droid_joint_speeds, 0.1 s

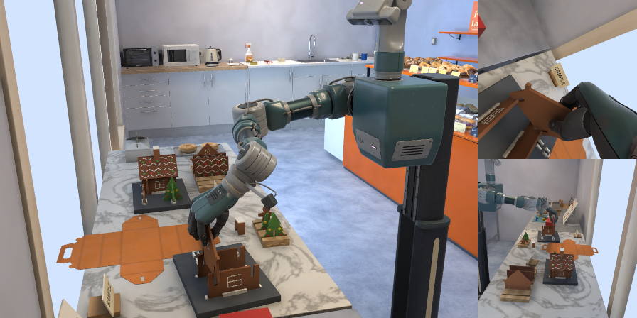R joints 82 -2 -93 81 42 -90 60, 573 149 141, 9 -37 -92, 96 29 -3, 1, tips 15 38 124, 21 54 126, 4 54 125, -13 50 121, -28 50 109. Torso joints 751. Base. Camera 691 1115 630, -19 -94 -29, -98 21 -2

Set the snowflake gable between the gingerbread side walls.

[-0.03, 0.00, -0.02, -0.01, -0.03, 0.02, 0.01, 1.00, 0.000, 0.000, 0.000, 0.000, 0.000, 0.000, 0.000, 0.000, 0.000, 0.000, 0.000, 0.000, 0.000, 0.000, 0.000, 0.000, 0.000, 0.000, 0.00]
